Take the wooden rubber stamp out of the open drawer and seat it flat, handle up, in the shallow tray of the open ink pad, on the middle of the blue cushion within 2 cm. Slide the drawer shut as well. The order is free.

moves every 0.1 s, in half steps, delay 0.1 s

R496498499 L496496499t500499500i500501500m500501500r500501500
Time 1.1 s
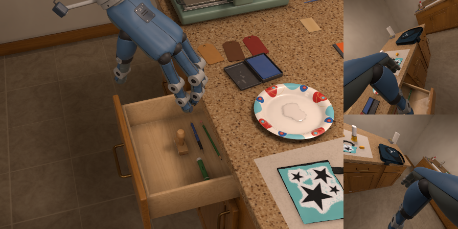C546 R425682327500600500587500450153t526483696i537667699m507668700r478668694e329537299 L478690457500600500413500549154t527517696i537333698m507332700r478331694e398530463

L495502503501498498500t500491502i500509501m500509500r500509500
L495510509501496498500t500489501i500512501m500512500r500512500
L495524519499492496500t500484501i500514501m500512500r500512500
L496536530498486493500t500488500i500512500m500512500r500512500
L495550540498482491500t499488500i500512500m500512500r500512500
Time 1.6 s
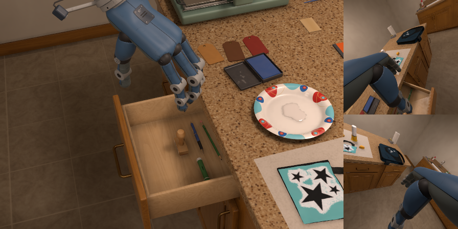C546 R425682326500600500587500450153t526483696i537667699m507668700r478668694e329537299 L478693459502600500411502546126t527500698i537350700m507347699r478346694e401532463

R496496499 L497560551499478487500t499487500i500511500m500512500r500512500
L496568555499476487500t500487500i500512500m500512500r500512500
L495572557499476487500t500489500i500512500m500512500r500512500
L496572559499474487500t500490500i500511500m500512500r500512500
L496572561501474488500t500491500i500505500m500511500r500510500
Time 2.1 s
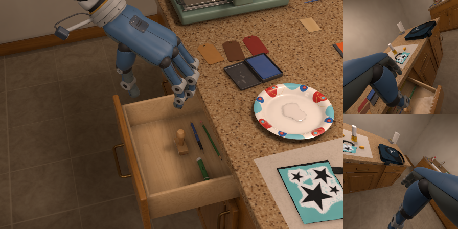C546 R425682326500600500587500450153t526483696i537667699m507668700r478668694e329537299 L478706469510600499406510532090t526483698i537368700m507366700r478366694e413543460

L496572559502474486500t500498500i500505500m500505500r500505500
L495574559502474486500t500498500m500504500r500503500
L495574557502476486500i500502500m500501500
L498576555499476487500t501492500i500504500m500503500
L501576552499476487500t500498500i500502500m500501500
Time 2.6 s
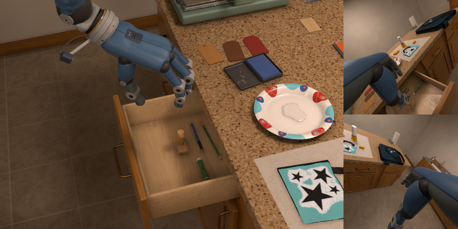C546 R425682326500600500587500450153t526483696i537667699m507668700r478668694e329537299 L479721481519598501403519515078t526478698i537373700m507373700r478372694e426560461

L503578549499474487500t500493499i500505499m500503499
L505580543499474487500t500502500i500498500m500499500
R496498499 L506580539499474487500
L509582538499474487500
L512582534499474487500t500502500
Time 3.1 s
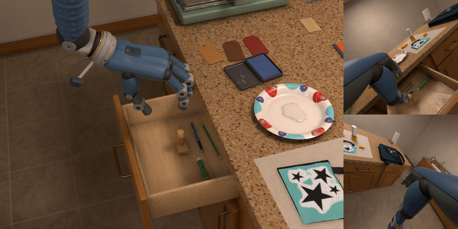C546 R425682326500600500587500450153t526483696i537667699m507668700r478668694e329537299 L481738490527596504404527497077t527476698i537373700m507373699r478372694e436580467

L514582531499476487500
L516582527499476487500
L515576521499478487500
L514568516499480489500
L512554509498484491500
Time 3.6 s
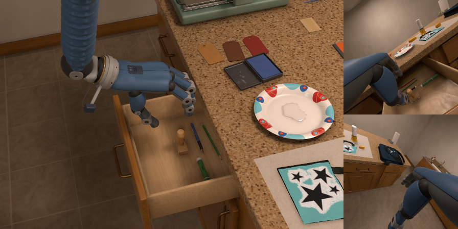C546 R425682327500600500587500450153t526483696i537667699m507668700r478668694e329537299 L485754496534594508408535481078t526477698i537373700m507373700r478372694e441600471

L509540506498488493500
L506524502
hold
hold
hold
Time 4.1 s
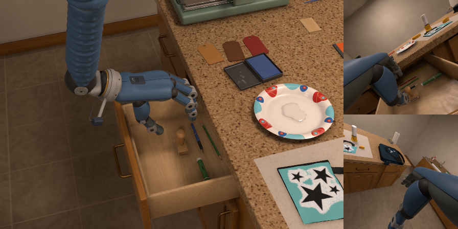C546 R425682326500600500587500450153t526483696i537667699m507668700r478668694e329537299 L487760497536593509410537476078t526477698i537373700m507373700r478372694e442607472

hold
hold
hold
L497492497
hold
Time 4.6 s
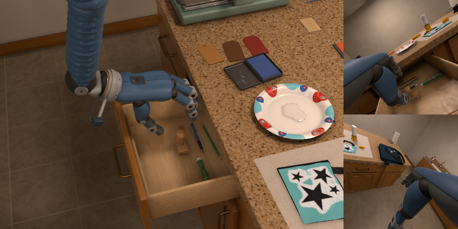C546 R425682326500600500587500450153t526483696i537667699m507668700r478668694e329537299 L487760497536593509410537476078t526477698i537373700m507373700r478372694e442607472

hold
hold
hold
L500504500t500496500i500503500m500503500r500503500
L502512501t500495500i500505500m500505500r500505500
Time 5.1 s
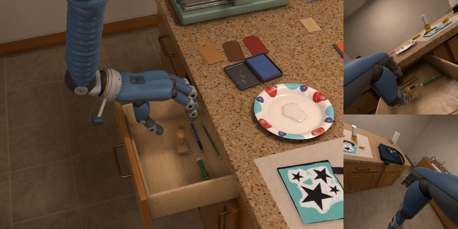C546 R425682326500600500587500450153t526483696i537667699m507668700r478668694e329537299 L487760497536593509410537476077t527477698i537374700m507374700r478372694e442607472

L504524501t500495500i500505500r500505500
L506534500t500496500i500505500m500505500r500505500
L508542500t500496500i500505500m500505500r500505500
L510548501i500505500m500505500r500505500
L510546503t500496500i500505500m500505500r500505500
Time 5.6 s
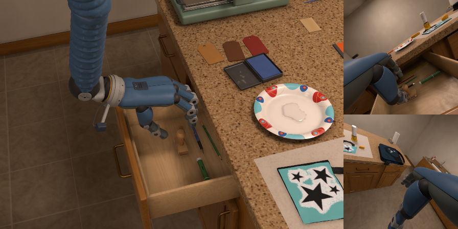C546 R425682326500600500587500450153t526483696i537667699m507668700r478668694e329537299 L489767497536593509410537476062t527470698i537382700m507382699r478381694e443614472

L510540503t500496500i500505500m500505500r500505500
L506530502t500496500i500505500m500505500r500505500
L504520501t500496500i500505500m500505500r500505500
L500510500t499496500i500505500m500505500r500505500
Lt499496500i500506500m500505500r500505500
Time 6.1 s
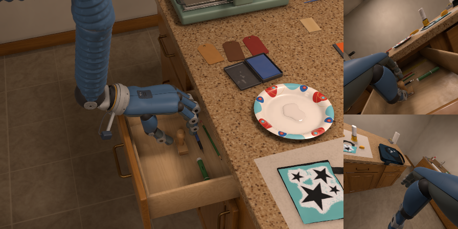C546 R425682327500600500587500450153t526483696i537667699m507668700r478668694e329537299 L491774498536593509410537476049t527464698i537390700m507390699r478388694e443621472

Lt500496500i500506500m500505500r500505500
L498496499t500495500i500506500m500505500r500505500
Lt500495500i500506500m500505500r500505500
Lt500495500i500506500m500505500r500505500
Lt500495500i500506500m500505500r500505500
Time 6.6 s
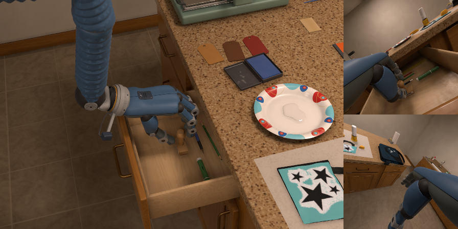C546 R425682326500600500587500450153t526483696i537667699m507668700r478668694e329537299 L490775498536593509410537476034t526458698i537399700m507397699r478396694e443621472

Lt500495500i500506500m500505500r500505500
Lt500495500i500506500m500505500r500505500
Lt500495500i500506500m500505500r500505500
Lt500499500i500501500m500505500r500505500
Lm500505500r500505500
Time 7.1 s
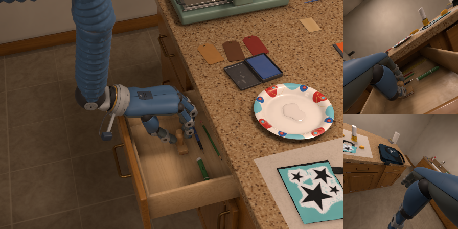C546 R425682326500600500587500450153t526483696i537667699m507668700r478668694e329537299 L490775498536593509410537476021t527452698i537406700m507405700r478404694e443621472

Lm500505500r500505500
Lt500495499i500504499m500500499r500506500
Lt500490498i500506499m500500499
Lt501487497i500507498
Lt500490497m500502499
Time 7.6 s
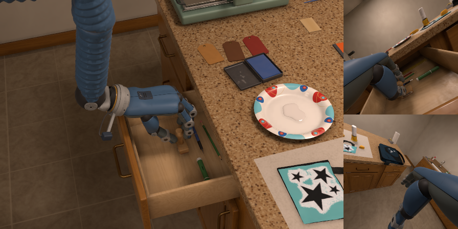C546 R425682326500600500587500450153t526483696i537667699m507668700r478668694e329537299 L490775498536593509410537476017t527449698i537408700m507406700r478411694e443621472

L498492499t500491498i500506498m500504498r500501500
L496488499t500492498
L492470498
L486448496m500504499
L481416495
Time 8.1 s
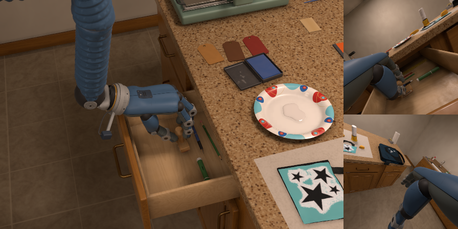C546 R425682327500600500587500450153t526483696i537667699m507668700r478668694e329537299 L490772497536593509410537476015t526449697i537409699m507406699r478412694e443618472

L480390497501498498500
L490370499t501490498
L501360504500496500500t501489497i499506498m501504498
L512356509500494500500t501488497i499507498m501505498
L519354513500494500500
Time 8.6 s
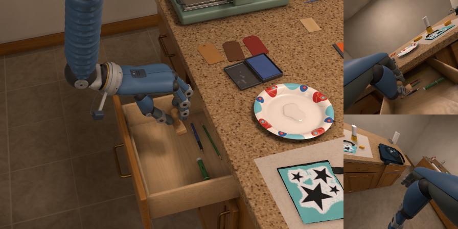C546 R425682326500600500587500450153t526483696i537667699m507668700r478668694e329537299 L489748497536593510411538475015t527448697i537409699m507406699r478412694e440595471

L523352514502492501500i500507498m500505498
L525352515e453366469
L529352516502492499500
L535360522
L559390535501492498500
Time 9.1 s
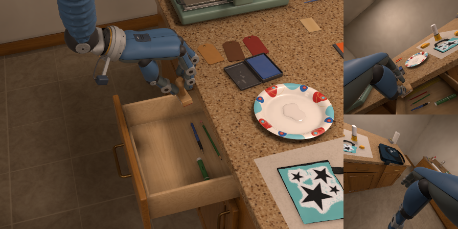C546 R425682326499600500587501450153t526483696i537667699m507668700r478668694e329537299 L494721501535593511412537471015t527448697i537409700m507406699r478412694e430567467

L586426550
L610460561501494498500t501493498i500505498m500504498
L621480568502494499500t501492498
L624490569503492497500t501490498i499506498
L622492568503492497500t501488497i499506498m501504498
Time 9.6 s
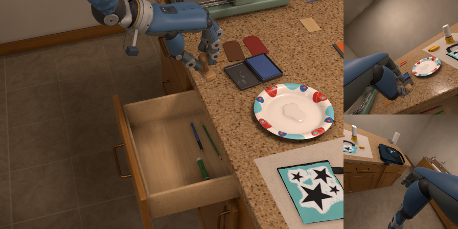C546 R425682327500600500587500451153t526483696i537667699m507668700r478668694e329537299 L514713512533593512412536467015t527449698i537410699m507407699r478412694e427563471

L622492568
L623492566502494494500m501505498
L622494568502494494500
L622496568502492494500
L617508565
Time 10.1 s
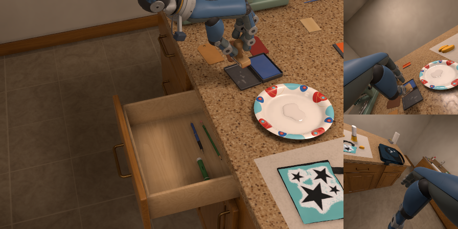C546 R425682326500600500587500450153t526483696i537667699m507668700r478668694e328537299 L539713526532594513414535463014t527448697i537410699m507406699r478412694e432574477

L605520557503494495500
L576532541
L545536527
L518526511
Lt499497499i500503499m500504499r500501500
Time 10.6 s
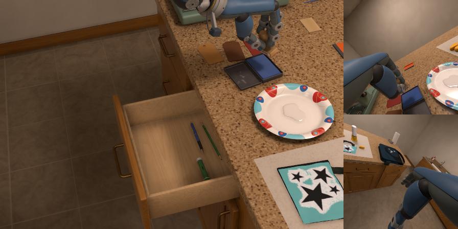C546 R425682327500600500587500450153t526483696i537667699m507668700r478668694e328537299 L555719535532594515415535461003t528440696i537415698m507409698r478412694e436588481

L498502501t499498500
Lt498501501i500500501m500503500
L498498499501500496500i500500501r500501500
Lt499498500m500503499r500502500
L496496499t499498500m500503499r500503500
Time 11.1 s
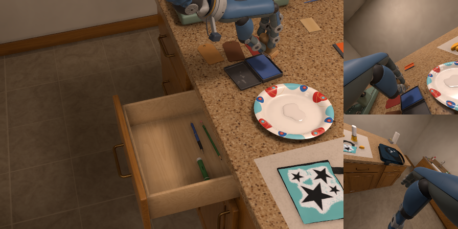C546 R425682326500600500587500450153t526483696i537667699m507668700r478668694e328537299 L555720535534593516416538462004t527443697i537415698m507410699r478414694e437590480

Lt499499500
L496494499499502502500
L498502499497506512500i500501500r500501500
L502510499492512521500
L504516499490516528500t499497499
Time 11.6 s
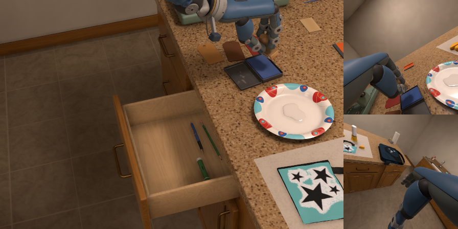C546 R425682326500600500587500450153t526483696i537667699m507668700r478668694e328537299 L555721535530594514413533463004t527443697i537416698m507411699r478416694e436590484

L504516499488518530500t499496499i500501500m500503499
L504514499488518530500t499495498i500502499
L504514501488518528500t500494499i500503499m500504499
L502514501490516522500t500493498i500503499
L499514504491512516500t500492498i500503499m501505498
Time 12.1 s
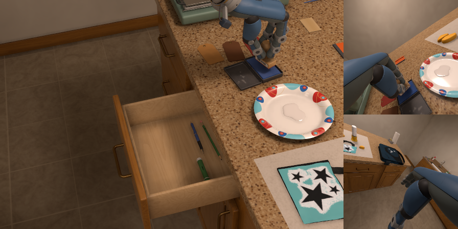C546 R425682327500600500587500450153t526483696i537667699m507668700r478668694e328537299 L556727534509600504404510473001t527441697i537418698m507411699r478417694e431598502

L497514505
L495512503i500503499m501506498r500501500
hold
L493502496
Lt499496499i500501500m500505498
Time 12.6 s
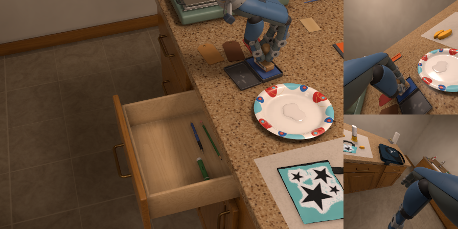C546 R425682327500600500587500451153t526483696i537667699m507668700r478668694e328537299 L556730535505600502403506475000t527441697i537419698m507411699r478417694e430604508

L493496496
R496498499
hold
Lt499497499m500503498
L495494497t500499500i500501500m500501500
Lt500501500i500499500m500499500r500499500
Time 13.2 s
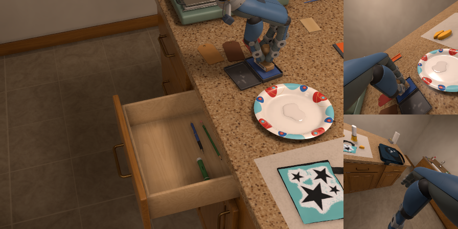C546 R425682327500600500587500450153t526483696i537667699m507668700r478668694e328537299 L556730535506600502403506475001t527442697i537418698m507412699r478418694e430604508

Lt500502500i500498500m500498500r500497500
Lt500503500i500496500m500496500r500496500
Lt500504500i500495500m500496500r500495500
Lt500512500i500485501m500486500r500480500
Lt500516501i500485501m500485500r500482500
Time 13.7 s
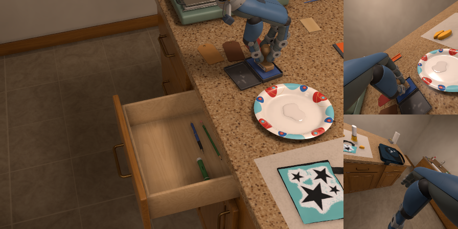C546 R425682327500600500587500450153t526483696i537667699m507668700r478668694e328537299 L556730535506600501403506475014t527448697i537412698m507405699r478409694e430604508

Lt500511500i500482501m500486500r500487499
Li500487500r500491500
Li500491500
hold
hold
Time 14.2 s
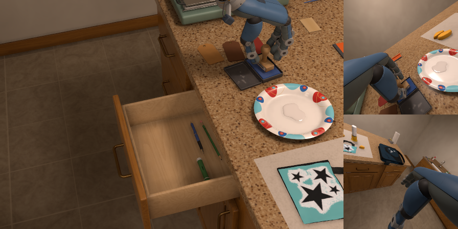C546 R425682327500600500587500450153t526483696i537667699m507668700r478668694e328537299 L556730535506600501403506475042t527459697i537391699m507391699r478391694e430604508

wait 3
L493492496
L491492495
hold
hold
L493492496
hold
hold
L495470497t499504500i500497500m500497500r500496500
